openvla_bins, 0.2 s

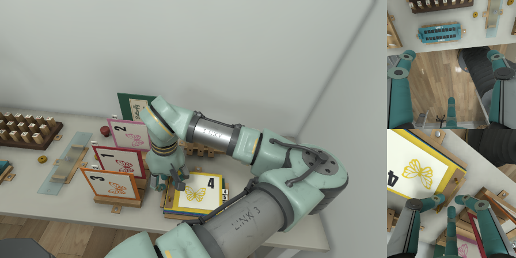R -75 145 602, -6 70 71, -100 -9 1, 21, tips 0 -23 147, 14 8 147, -14 8 147. L -622 -42 370, -6 70 71, 94 -19 27, 142, tips 0 82 147, 71 -41 147, -71 -41 147. Base. Camera 595, 5 -70 -71

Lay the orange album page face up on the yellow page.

130 114 109 129 110 110 21 128 128 127 125 126 126 131 126 126 128 128 128 128 128 128 255 128 128 128 128 128 128 128 128 128 128 128 128
